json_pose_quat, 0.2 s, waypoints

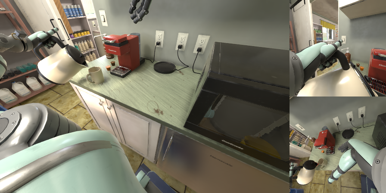R 353 336 418, -27 76 -59, 92 3 -38, 96, tips 15 -12 123, 21 106 124, 4 106 125, -13 107 122. L 290 789 241, 75 -3 -66, -44 -77 -46, 0, tips 66 -95 79, 22 -37 65, 5 -36 61, -11 -35 53. Camera 113 54 417, 57 46 -68, 63 -78 -1
{"right": {"position": [0.353, 0.336, 0.418], "rotation": [0.421, -0.677, -0.581, -0.162], "gripper": 0.096, "thumb": [0.015, -0.012, 0.123], "index": [0.021, 0.106, 0.124], "middle": [0.004, 0.106, 0.125], "ring": [-0.013, 0.107, 0.122]}, "left": {"position": [0.290, 0.789, 0.241], "rotation": [0.126, -0.854, 0.316, -0.393], "gripper": 0.000, "thumb": [0.066, -0.095, 0.079], "index": [0.022, -0.037, 0.065], "middle": [0.005, -0.036, 0.061], "ring": [-0.011, -0.035, 0.053]}}

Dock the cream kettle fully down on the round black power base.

{"right": {"position": [0.353, 0.334, 0.419], "rotation": [0.422, -0.677, -0.581, -0.162]}, "left": {"position": [0.289, 0.788, 0.245], "rotation": [0.124, -0.858, 0.319, -0.384], "thumb": [0.065, -0.096, 0.079], "index": [0.022, -0.039, 0.059], "middle": [0.005, -0.040, 0.055], "ring": [-0.012, -0.038, 0.050]}}
